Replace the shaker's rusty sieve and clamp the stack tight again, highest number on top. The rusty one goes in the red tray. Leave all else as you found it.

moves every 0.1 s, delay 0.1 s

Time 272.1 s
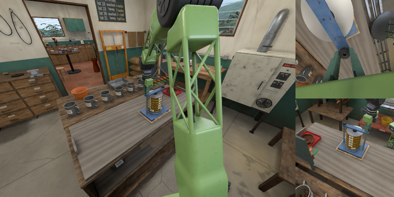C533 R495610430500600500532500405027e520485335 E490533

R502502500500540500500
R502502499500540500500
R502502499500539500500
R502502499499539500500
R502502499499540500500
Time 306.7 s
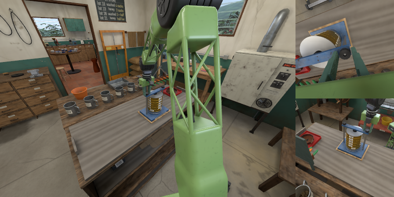C533 R495611430500600500431500427037e520485336 E490533

R500500500500465500500
R500500500500480500500
R500500500500494500500
R500500500500499500500
hold
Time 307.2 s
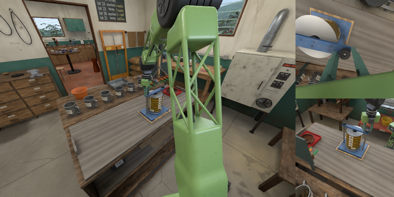C533 R495611430500600500466500406037e520485336 E490533

R500500500500500500463
hold
hold
hold
hold
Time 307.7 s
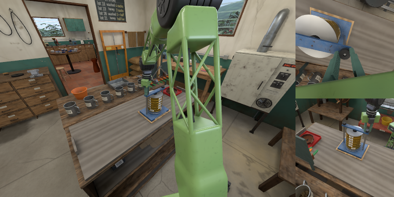C533 R495611430500600500466500406027e520485336 E490533

hold
R500499500500504500500
R500499500500519500500
R500499500500533500500
R500499500500538500500
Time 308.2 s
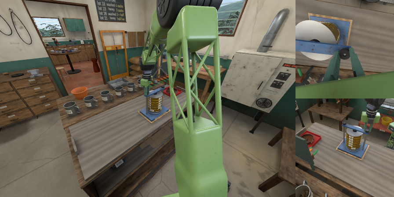C533 R495611430500600500448500414027e520485336 E490533

R500499500500539500500
R500499500500539500500
R500499500500539500500
R500499501500539500500
R500499501500539500500
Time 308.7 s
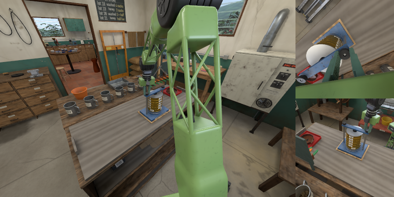C533 R495611430500600500404500473027e520485336 E490533

R500499501500539500500
R501499501500539500500
R501499501500539500500
R501499501500539500500
R501499500500539500500
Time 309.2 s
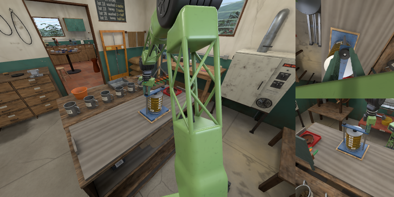C533 R495611430500600500415500553027e520485336 E490533

R501499500500539500500
R501499500500539500500
R501499500500539500500
R501499500500539500500
R502499500500539500500
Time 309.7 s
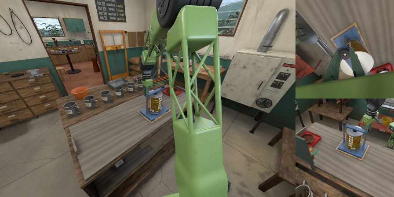C533 R495611430500600500467500594027e519485336 E490533

R502499500500539500500
R502499500500539500500
R501499500500533500500
R501499499500518500500
hold
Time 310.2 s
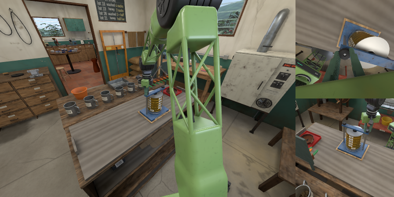C533 R495611430500600500531500595027e519485336 E490533

hold
R502499500500502500513
hold
hold
hold
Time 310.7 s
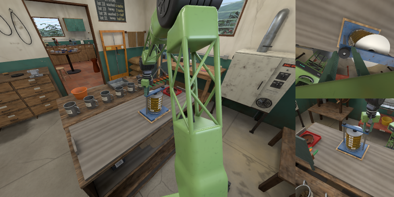C533 R495611430500600500534500594040e520485336 E490533

hold
R500493499
R499485499
R500476498
R501471497499499500540
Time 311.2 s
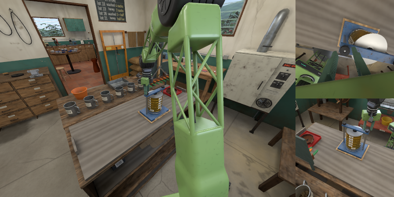C533 R495606430500600500534500594040e520484334 E490533

R503465489499489500540
R505461481500476500540
R508464471500469500540
R510473466500467500540
R511485462500468500530
